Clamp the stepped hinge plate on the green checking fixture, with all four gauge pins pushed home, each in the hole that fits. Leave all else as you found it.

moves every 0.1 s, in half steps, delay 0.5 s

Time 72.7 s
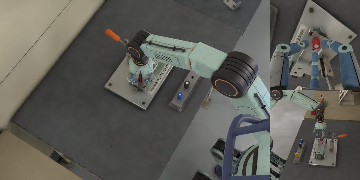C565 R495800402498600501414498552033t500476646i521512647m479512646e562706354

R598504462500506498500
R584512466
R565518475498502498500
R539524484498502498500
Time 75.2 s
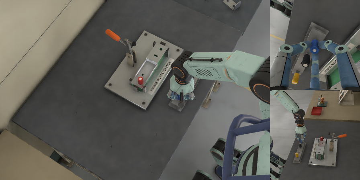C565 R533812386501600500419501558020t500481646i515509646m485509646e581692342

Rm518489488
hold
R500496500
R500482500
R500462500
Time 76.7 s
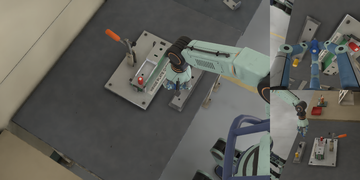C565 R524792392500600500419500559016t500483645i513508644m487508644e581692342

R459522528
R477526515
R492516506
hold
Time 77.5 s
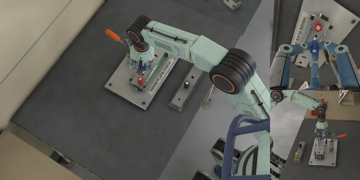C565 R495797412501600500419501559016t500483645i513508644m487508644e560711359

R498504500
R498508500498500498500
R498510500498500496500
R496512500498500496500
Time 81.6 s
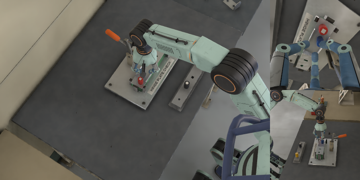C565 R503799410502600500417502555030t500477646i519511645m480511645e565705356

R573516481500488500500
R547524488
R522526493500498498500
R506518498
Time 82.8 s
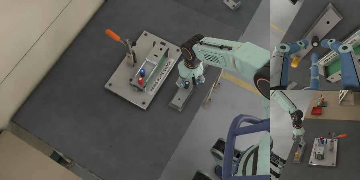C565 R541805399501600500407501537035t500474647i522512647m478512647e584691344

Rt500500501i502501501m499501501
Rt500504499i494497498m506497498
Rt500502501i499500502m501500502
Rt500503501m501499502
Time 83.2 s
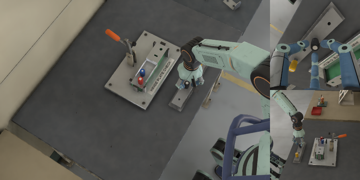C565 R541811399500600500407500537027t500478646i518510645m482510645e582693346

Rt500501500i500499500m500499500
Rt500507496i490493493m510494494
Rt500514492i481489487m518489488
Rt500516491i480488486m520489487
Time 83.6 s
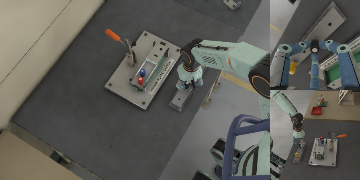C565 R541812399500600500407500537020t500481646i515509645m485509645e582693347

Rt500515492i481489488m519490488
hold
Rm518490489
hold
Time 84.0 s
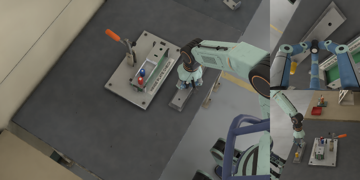C565 R541812399500600500407500537017t500483645i514508644m486508645e582693347

hold
R500484500
R500464500
R500442500
R498428504
R489422518
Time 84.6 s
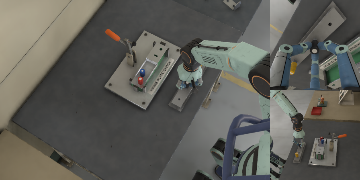C565 R541812399500600500407500537016t500483645i513508644m486508644e582693347

R480430533
R465448554
R452468576
R444486590
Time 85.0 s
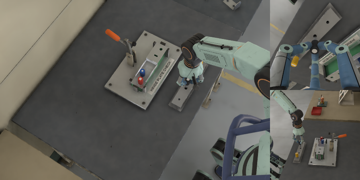C565 R540800399500600500407500537016t500483645i513508644m486508644e586690342

R440496593
R440500593
R446504588502502500500i481489487m517490490
R455510574
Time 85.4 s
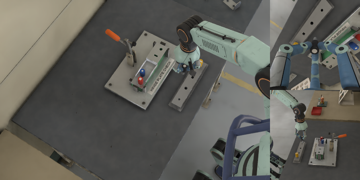C565 R533788411500600500407500537016t500483645i513508644m486508644e583693347

R465514556
R478520533
R489524516
R496516506
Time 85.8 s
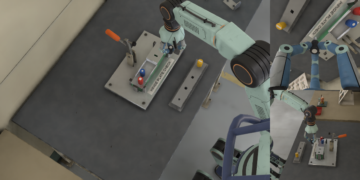C565 R521788431501600499407501537016t500483645i513508644m486508644e571706364

hold
hold
hold
R500502500
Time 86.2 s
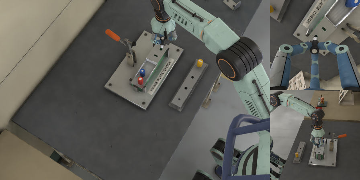C565 R516792440501600500407501538016t500483645i513508644m486508645e567715371

R498506500502500498500
R498510498
R498512498504500496500t500515492m517491491
R498510498
R498510500502500498500
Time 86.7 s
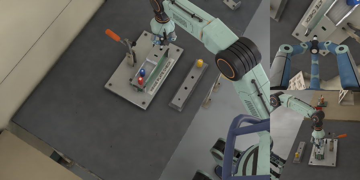C565 R516793440500600500407500538016t500483645i513508644m486508645e567715371

R500512500
R500512500
R500510500
R500510500
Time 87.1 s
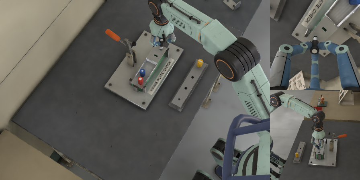C565 R515795440503600502407501538016t500483645i513508644m486508645e566715371

R500510500
R500510500
R500512500
R500512498
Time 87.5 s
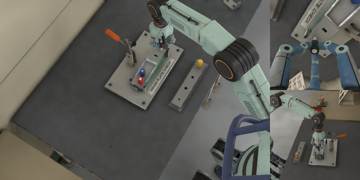C565 R515798440503600503407502538016t500483645i513508644m486508645e565716371

R500510498
R500510500i481487487m517492490
R500512500
R500512500
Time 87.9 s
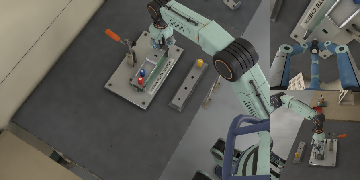C565 R515800440503600503407502538016t500483645i513508644m486508645e565716371

R500512500
R500510500
R500508500
hold
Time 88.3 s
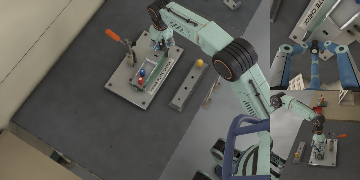C565 R515803440503600503407502538016t500483645i513508644m486508645e565717372

Rm516492492
hold
hold
R500506500t500508496i490494494m508496496
Rt500499500i499500500m501500500
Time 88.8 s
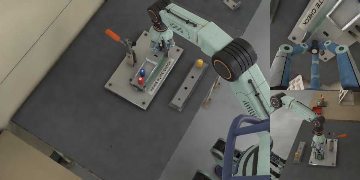C565 R515804440503600503407502538017t500483644i513508644m486509645e564717372

Rt500498500i502501500m499501500
R500504500
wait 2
R500484500t500498500i502501500m498501500
R500468500t500497500
R508458496500498500500t500498500
R518460493t500498501i503501501m497501501
R543476484498494500500t500498501i504502502m496502501
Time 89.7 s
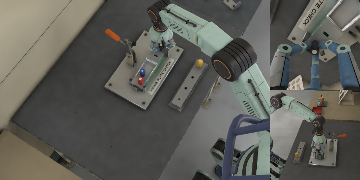C565 R515805440503600503407502538021t500481645i515509644m485510645e564717372

R565496477498488502500t500497501m496502501
R585506470498486502500t500497501
R602512465498484502500i502501501
R604514463498484500500
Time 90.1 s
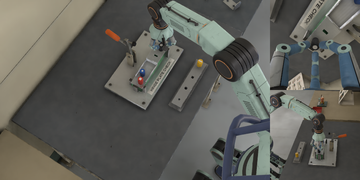C565 R516798439503600503407502537025t500479645i517510644m483511645e567714370

R602516465496484500500m499500500
R587520470496486500500
R569524477498490500500
R541526486498494500500
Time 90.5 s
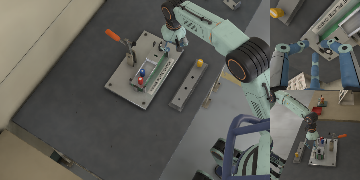C565 R532797434501600502404501529033t500475646i521512646m479513646e577702362

R518528493
R506518498500498498500
R502506500
hold
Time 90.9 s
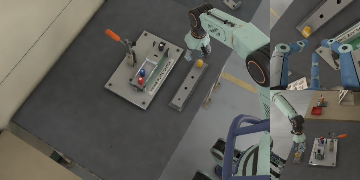C565 R552801426500600500402500518034t500475646i522512647m478513646e585696356

hold
R500510498500502500500
R500522496
R500528498t500505499i493496498m506496498
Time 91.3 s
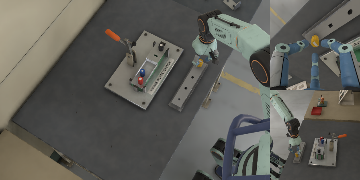C565 R557806425500600500401500515034t500475646i522512647m478513646e585696356

R500526498t500503500i498499500m502499500
R500516500t500506498i491495497m508495497
Rt500499501i501500501m499501501
Rt500499501i502501501
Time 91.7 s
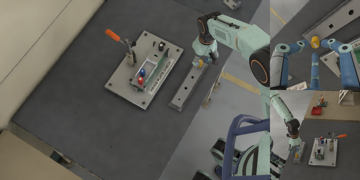C565 R557808424500600500401500516034t500475646i522512647m478513646e584697357

Rt500502501i498499501m501500502
Rt500504501
Rt500505500i496498500m504498500
Rt500501500i499500500m501499500
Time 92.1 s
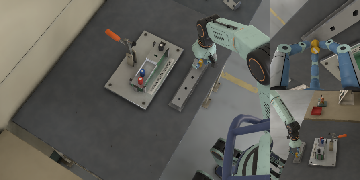C565 R557812424500600500401500516022t500480645i516509645m484509645e583698359

Rt500506497i493496496m508495496
Rt500512493i484491490m516490490
Rt500517491i478488486m522487486
Rt500517491i479488486m522487486
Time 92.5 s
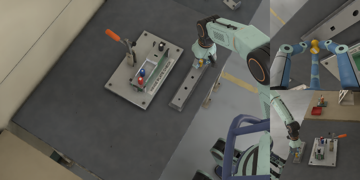C565 R557812424500600500401500516021t500482647i515509647m484510647e583698359

hold
hold
R500484500
R500464500
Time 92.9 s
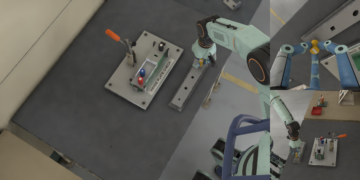C565 R557812424500600500401500516016t500484645i513508645m485509646e583698359

R498442500
R494428502
R482424503
R464430506
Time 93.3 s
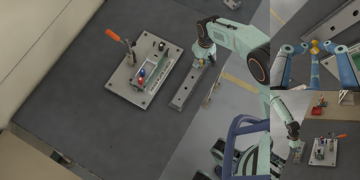C565 R557810424500600500401500516016t500484646i513508645m486508645e584697358

R435448511
R411466514
R397486517
R393496519
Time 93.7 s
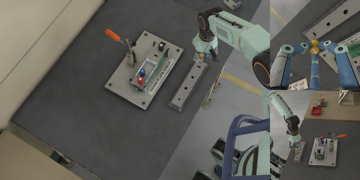C565 R555796424500600500401500516016t500484646i513508645m486508645e586694353

R393500517
R397502517
R415510514
R435516511
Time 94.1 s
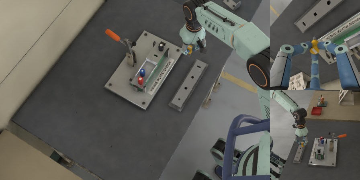C565 R537787428501600500401501516016t500484646i513508645m486508645e580698357

R462520506500498502500i480487487m522488486
R482524503
R492514502500500502500
R498504500
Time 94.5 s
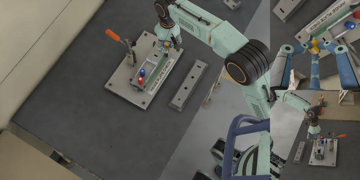C565 R515788432501600500401501516016t500484646i513508645m486508645e568709365

hold
hold
R500500500
R500504500
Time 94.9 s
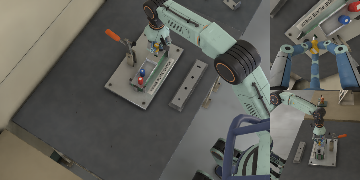C565 R509792432500600499401500515016t500484646i513507645m486508645e565713368

R500508498502500500500
R500510498502500498500
R500510498502500498500
R498512498502500498500
R500512500
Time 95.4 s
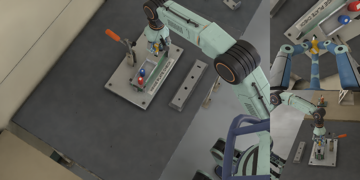C565 R509793432500600500401500515016t500484646i513507645m486508645e565713368

R500512500
R500510500
R500510500
R500510500
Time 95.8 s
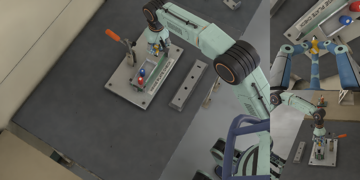C565 R509795432501600501401501515016t500484646i513507645m486508645e564713367

R500510500
R500510500
R500512500
R500512500
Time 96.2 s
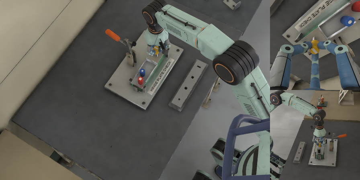C565 R509797432501600501401501515016t500484646i513507645m486508645e564713367

R500510500
R500510500
R500512500
R500512500
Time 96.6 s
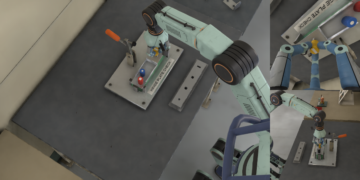C565 R509800432501600501401501515016t500484646i513507645m486508645e564714368

R500510500
R500508500
R500508500
hold
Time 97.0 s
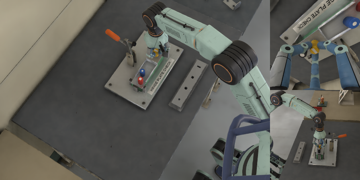C565 R509802432501600501401501515016t500484646i513507645m486508645e563715368

hold
Rt500508496i489493494m511493494
R500506500t500501500i499500500m501500500
Rt500498500i502501500m498501500
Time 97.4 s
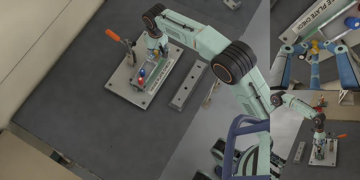C565 R509804432501600502401501515017t500483646i513507645m486508645e563715368

Rt500497500i503502500m497502500
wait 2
R500482500t500496500i504502500m497502500
R500462500t500496501i505503501m496502501
R498446504496508502500t500496501
R496440508492518506500t500493501i507504501m494503501
R489442516487532513500t500491500i508505500m492504500
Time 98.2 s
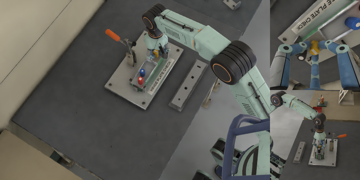C565 R509805432501600501401501515023t500480646i516509645m483510646e563715369

R483448521483548517500i507504500m493504500
R481454523479554519500
R477458523477556521500
R471464521479556521500
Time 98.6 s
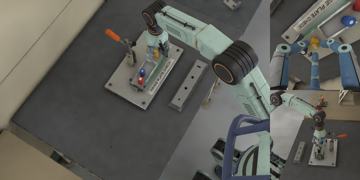C565 R509795433500600499402500520032t500476647i521512646m479512646e564714368

R467470519479556521500
R463476516479554521500
R459478516479554523500
R455480514481554523500
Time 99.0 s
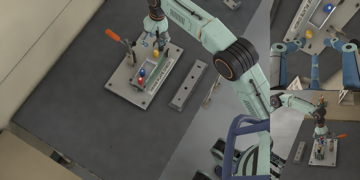C565 R505784437485598489416493553049t500468646i528516646m472516646e566718374

R453482512481556521500
R452486510479556521500
R448488510479556521500
R446492510481554521500
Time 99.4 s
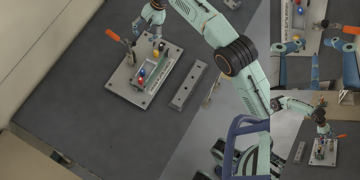C565 R497777441464592485447494584050t500467646i529516646m471517647e567720378

R446498508483550519500
R442510507483546517500
R438522505487538515500
R442536501491528512500
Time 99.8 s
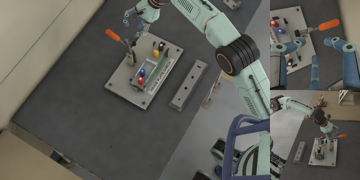C565 R485773444445583491488503599050t500467646i529516646m471517647e568719376

R450546502496518506500
R458552500498510504500
R466550500
R474544501
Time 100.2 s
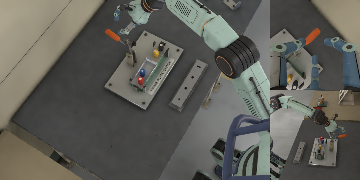C565 R473774446433574502523518596050t500467646i529516646m471517647e565719374

R482536501
R490520500
hold
hold
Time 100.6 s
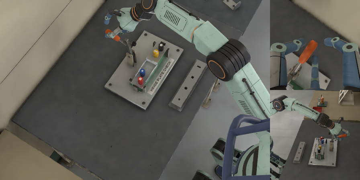C565 R462784447430571508533523592050t500467646i529516646m471517647e560725376

hold
Rt500512500i490495500m510494500
hold
Rt500511500i490495500m510494500
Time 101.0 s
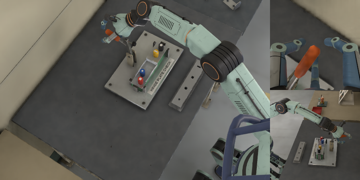C565 R459790447430571508533522592050t500467646i529516646m471517647e558728377

Rt500503499i496498499m504497499
Rt500509496i489493495m512493494
Rt500502499i497498499m503498499
Rt500507497i491495496m509495496
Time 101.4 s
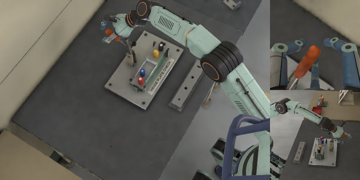C565 R459790447430571508533522592034t500476647i522513646m478513647e558728377

Rt500511495i487492492m514492492
R504492498500500502500t500496502i504502502m497502502
R512478495502500504500t500498502i501500502m500501502
R523464487504500508500t500505498i493496497m507496497
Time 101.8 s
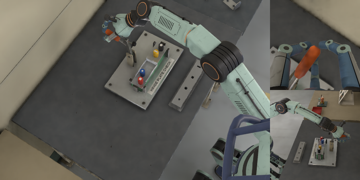C565 R459790447430571508533522592014t500484644i513508644m488507644e558728377

R535454480504498510500t500515492i482490488m517490488
R545452474503496512500t500512494i484491490m513492491
R553454472503496512500t500509496i489494494m509496495
R557460471503498512500t500506497i492497496m506498497
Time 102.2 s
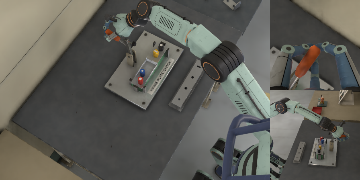C565 R460788446429570509533522592010t500485645i511506643m490506644e559725375

R562468467505498512500t500505498i493498497m506498498
R564476465504498508500t500504499i496499498m503499499
R564484465t500502500i498500499m501500500
R560494467t500501500i500501500m500501501
